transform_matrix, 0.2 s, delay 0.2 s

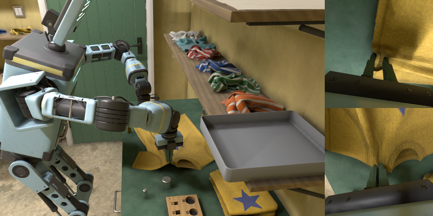R 536 -232 870, 1 0 -100, 98 19 1, 4. L 449 188 814, 0 -4 -100, 19 -98 4, 20. Base. Camera 411 -1126 1600, 9 88 -47, 99 -11 0
right matrix: -0.189 0.982 0.008 0.536 0.982 0.189 -0.002 -0.232 -0.003 0.008 -1.000 0.870; gripper: 0.004
left matrix: 0.983 0.185 0.004 0.449 0.186 -0.982 -0.039 0.188 -0.003 0.039 -0.999 0.814; gripper: 0.020
base: 0.000 0.000 0.000

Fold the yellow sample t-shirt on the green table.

right matrix: -0.189 0.982 0.008 0.536 0.982 0.189 -0.002 -0.232 -0.004 0.007 -1.000 0.870; gripper: 0.005
left matrix: 0.983 0.186 -0.003 0.450 0.186 -0.982 -0.027 0.185 -0.008 0.026 -1.000 0.810; gripper: 0.013
